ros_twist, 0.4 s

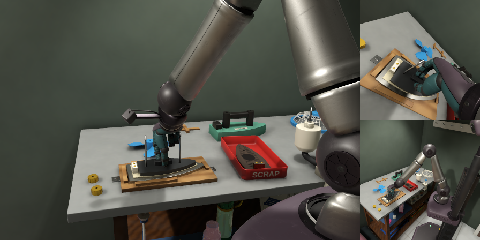R 538 49 48, 1 -7 -100, 95 -31 3, 19, tips 15 31 124, 24 64 125, 6 64 125, -10 42 56, -22 41 52. Base. Camera -133 435 426, 79 -52 -32, -54 -84 1

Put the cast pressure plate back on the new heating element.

twist: {linear: {x: 0.000, y: -0.002, z: 0.012}, angular: {x: 0.00, y: 0.00, z: 0.00}}
gripper: {position: 0.028}
thumb: {thumb_x: 0.002, thumb_y: -0.008, thumb_z: 0.002}
index: {index_x: 0.000, index_y: 0.000, index_z: 0.000}
middle: {middle_x: 0.000, middle_y: 0.000, middle_z: 0.000}
ring: {ring_x: 0.000, ring_y: -0.002, ring_z: 0.010}
little: {little_x: 0.000, little_y: -0.001, little_z: 0.007}
cmd_vel: {linear: {x: 0.000, y: 0.000}, angular: {z: 0.000}}
